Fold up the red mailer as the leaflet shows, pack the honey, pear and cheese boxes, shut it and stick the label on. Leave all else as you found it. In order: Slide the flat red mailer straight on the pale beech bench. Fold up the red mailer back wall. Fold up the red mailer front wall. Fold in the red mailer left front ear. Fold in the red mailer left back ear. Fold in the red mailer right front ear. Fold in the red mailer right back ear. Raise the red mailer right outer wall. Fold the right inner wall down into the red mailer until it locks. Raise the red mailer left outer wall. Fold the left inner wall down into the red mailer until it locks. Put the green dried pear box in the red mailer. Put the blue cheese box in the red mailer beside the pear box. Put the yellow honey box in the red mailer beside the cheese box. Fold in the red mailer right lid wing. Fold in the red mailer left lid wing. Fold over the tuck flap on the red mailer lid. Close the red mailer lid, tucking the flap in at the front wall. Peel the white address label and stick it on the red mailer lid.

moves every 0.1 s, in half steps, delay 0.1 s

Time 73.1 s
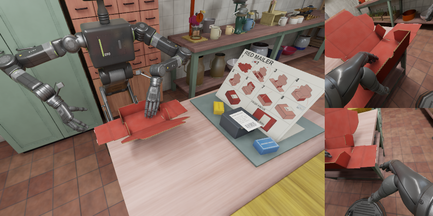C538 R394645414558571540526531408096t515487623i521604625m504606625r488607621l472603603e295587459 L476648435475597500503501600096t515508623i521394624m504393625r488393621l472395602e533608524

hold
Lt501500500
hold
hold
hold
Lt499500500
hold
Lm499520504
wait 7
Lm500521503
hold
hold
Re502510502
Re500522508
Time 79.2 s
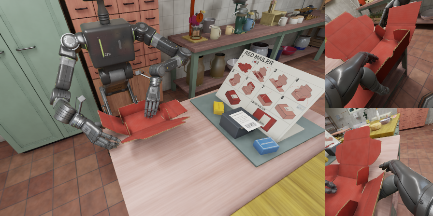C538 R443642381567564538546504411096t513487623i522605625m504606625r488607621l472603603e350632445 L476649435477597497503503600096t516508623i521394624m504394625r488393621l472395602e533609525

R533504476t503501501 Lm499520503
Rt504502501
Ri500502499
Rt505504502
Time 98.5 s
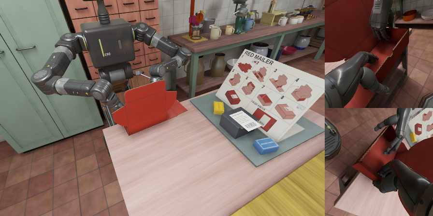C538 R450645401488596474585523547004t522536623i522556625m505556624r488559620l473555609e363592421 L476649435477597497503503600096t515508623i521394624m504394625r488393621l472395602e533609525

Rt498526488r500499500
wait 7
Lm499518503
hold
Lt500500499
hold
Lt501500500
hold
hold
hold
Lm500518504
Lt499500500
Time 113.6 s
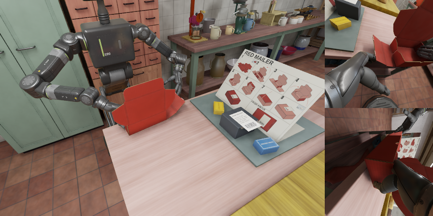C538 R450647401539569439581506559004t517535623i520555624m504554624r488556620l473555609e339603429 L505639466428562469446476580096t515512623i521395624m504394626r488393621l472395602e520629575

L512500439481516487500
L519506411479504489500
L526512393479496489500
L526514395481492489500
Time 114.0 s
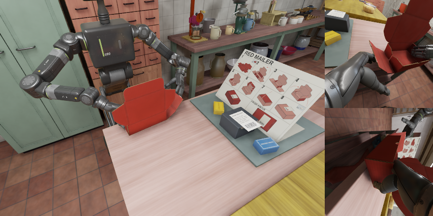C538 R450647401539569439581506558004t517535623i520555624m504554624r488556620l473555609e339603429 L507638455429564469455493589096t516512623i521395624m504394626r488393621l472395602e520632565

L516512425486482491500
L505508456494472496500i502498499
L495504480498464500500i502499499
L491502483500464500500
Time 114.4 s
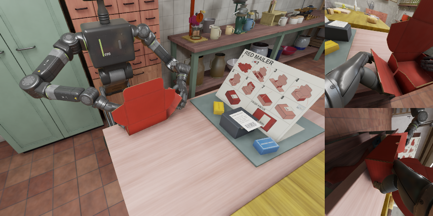C538 R450647401539569439581506559004t517535623i520555624m504554624r488556620l473555609e338603429 L510640439437564456445504583096t516512623i521396624m504394626r488393621l472395602e516637554

L485500479502472500500i500500501
L480496471504486500500i499501501
L472492466506500498500i499500501
L468490464508506498500
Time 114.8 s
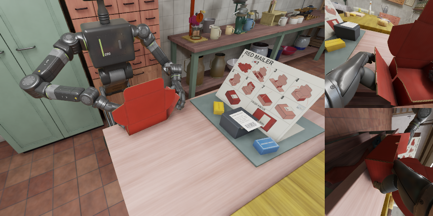C538 R450647401539569439581506558004t517535623i520555624m504554624r488556620l473555609e339603429 L508640435447565446431503572096t513513623i522394624m504394626r488393621l472395602e509642551

R500528494 L470492470510502499500t504498501
L477496477510494499500
L487500487508492498500
Lt505497501
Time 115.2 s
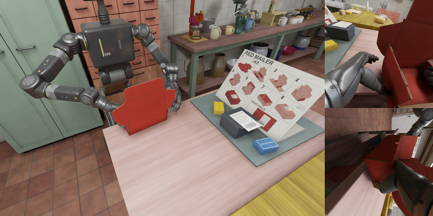C538 R450647401539569439581506558004t517535623i520555624m504554624r488556620l473555609e338603429 L502638430447569450432500573096t513514622i521396625m504394626r488393621l472395602e509642542

hold
Lt506497501
hold
L498502496t505490503i500502500m500502499r500503500l500502501
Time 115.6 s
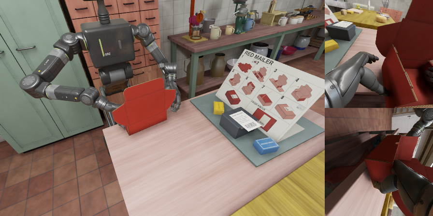C538 R450647401539569439581506558004t517535623i520555624m504554624r488556620l473555609e338603429 L501638430448570451431499572096t513513622i521396625m504394626r488393621l472395602e508642541

L492498502498498492500t503485503i500507501m500508500r500509500l500506503
L483494511497498482500t502482502i500510500m500511500r500513500l500508504
L479492513493498476500t503485501i500506499m500512500r500513500
L481494509489498475500t503489500i500503498m500512500r500513500l500504502
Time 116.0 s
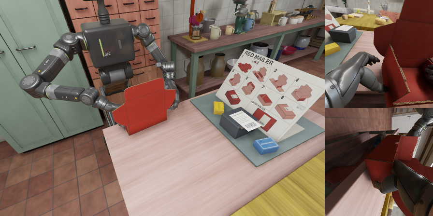C538 R450647401539569439581506558004t517535623i520555624m504554624r488556620l473555609e338603429 L499637432454573450431506572080t511500624i521407627m504403625r488404621l472402606e508642542

L486496505487498475500t504495500i500506499m500512500r500506500l501507503
L486496505487498475500t504493501i500509500m500505500r500505500l501511503
L488496505487498475500t504495501i500505500m500505500r500504500
L488496503489498475500t504499501i500499500m500501500
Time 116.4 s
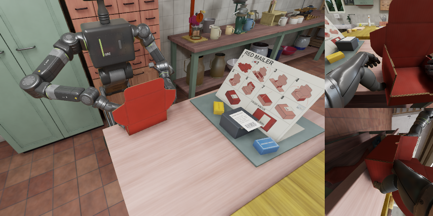C538 R450647401539569439581506558004t517535623i520555624m504554624r488556620l473555609e339603429 L497635433467575443433524570063t511492624i521415626m504415625r488414621l473412609e506644546

L488496501487498475500t504494500i500501500m500502500
L490496501487498477500t505486499i500506500m500504499
L492498502487498477500t505477497i500512499m500506499
L492498502487498475500t504503500i500501500m499500500
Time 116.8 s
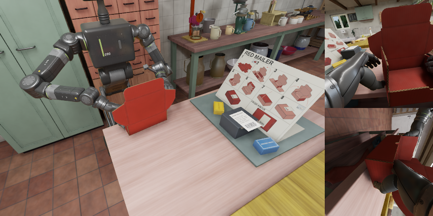C538 R450647401539569439581506558004t517535623i520555624m504554624r488556620l473555609e339603429 L496634434481575436438541567050t512483624i521418626m504418625r488416621l473415609e502646549

L494498502487498475500t503512501m500497501
L496496500489500475500t503518501
L494498496493514480500t504514501
L492500492497528484500t505510500
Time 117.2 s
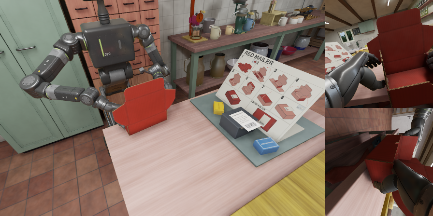C538 R450647401539569439581506559004t517535623i520555624m504554624r488556620l473555609e339603429 L495632435494571430447557563055t512488624i521418626m504417626r488416621l473415609e499648552

L493502490501536484500t506508500
L490502491501538484500t506505500
L488500491503540486500t503498501i501501500m500501500
L486502491505538486500t501490500i501504500m500502499
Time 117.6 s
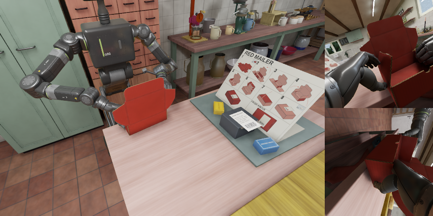C538 R450647401539569439581506559004t517535623i520555624m504554624r488556620l473555609e338603429 L493632434486572433470562573063t515494624i520417625m504417626r488416621l473415609e512640555

L486502491509538484500t501484499i501507499m500504499
L484502491515536485500t501480498i501510499m500505499
L487502489517536485500t502485499i501507500m500502500
L487504489517536485500t503492499i501503500
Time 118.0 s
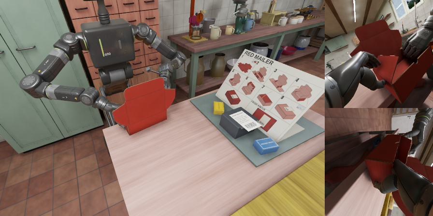C538 R450647401539569439581506559004t517535623i520555624m504554624r488556620l473555609e338603429 L491632433478579442497558581048t512485624i520421625m504421625r488416621l473415609e528625552

L489506489517534485500t504496500i501499500m500498500
L487506489519534485500t504499500i501498500m500498500
L489506487521528483500t504497500i500503500m500503500r500511500l500511500
L489506487525522481500t504498500i500503500
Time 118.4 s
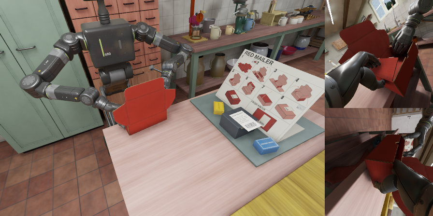C538 R450647401539569439581506559004t517535623i520555624m504554624r488556620l473555609e338603429 L489633433476587457522548585050t511486624i521421625m504420625r488417621l473415609e538609545

L489510489529512480500
L489512489531506476500t503498500m500501500e497474440
L491514489534502474500
L491516489534500474500t503498501i500499501
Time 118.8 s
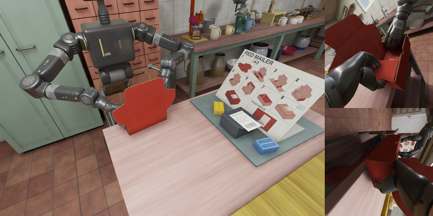C538 R450647401539569439581506559004t517535623i520555624m504554624r488556620l473555609e338603429 L488635432488596476535526590048t512487624i521424625m504423624r488427621l473426609e539602534

L493518490533496476500
L495520490535494476500
L499520490535490476500t503497500
L500522492533488478500
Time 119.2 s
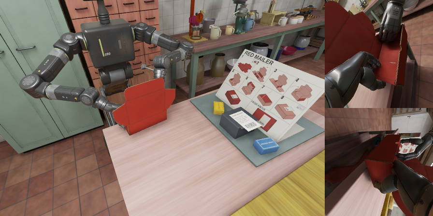C538 R450647401539569439581506559004t517536623i520555624m504554624r488556620l473555609e338603429 L487636431506600498535500594051t512489624i521423626m504423625r488429620l473426609e536597521

L502520494523490485500
Lt504496500
Lr499498501
hold
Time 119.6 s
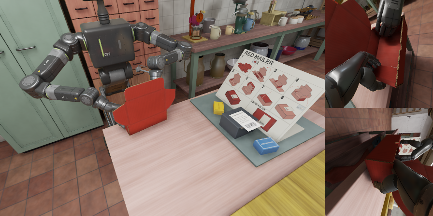C538 R450647401539569439581506559004t517536623i520555624m504554624r488556620l473555609e339603429 L487638430515598509530486594053t511490624i521423626m504423625r488428621l473426609e533595512

hold
L504516496504512498500t504493500i500501499
L504522494504526496500t504483499i500506499m500503500
L507524490504536496500t504481499i500507499m500504500r500501500
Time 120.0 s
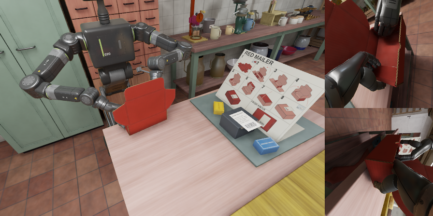C538 R450647401539569439581506559004t517536623i520555624m504554624r488556620l473555609e338603429 L487639430517598509536485592051t512490624i521424625m504423625r488426621l473426609e532595512

L509524486502538496500t503481498i500506499
L511524485502538496500t503481497i500506499m500504499l500502500
L511524485502538496500t503480496i500506499m500504499l500503500
L511522485502538496500t502480496i500505499m500505499l500504500
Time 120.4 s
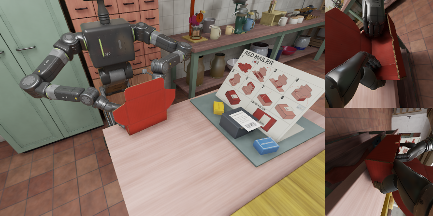C538 R450647401539569439581506559004t517536623i520555624m504554624r488556620l473555609e339603429 L489643429522597505558483580037t514481624i521432624m504427624r488426621l473427609e532595511

L511522485502540494500t502481496i500505499m500505500r500501500
L511522485502540494500t501480496i500504499m500505500r500502500l500503500
L511522485502538496500t500480496i500505500m500504500e493498486
L511518487502532498500t499480495i500505499m500504499r500502500l500503500
